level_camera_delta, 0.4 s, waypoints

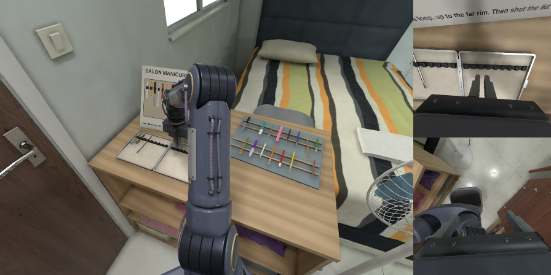R 349 338 -218, 0 100 0, 39 0 -92, 110. L -118 604 569, -3 100 -9, 91 -1 -41, 9. Base. Head 67 44. Camera 660, 0 70 71, 100 0 0

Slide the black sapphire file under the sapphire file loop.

R500500500500500500500 L648495536521504489501
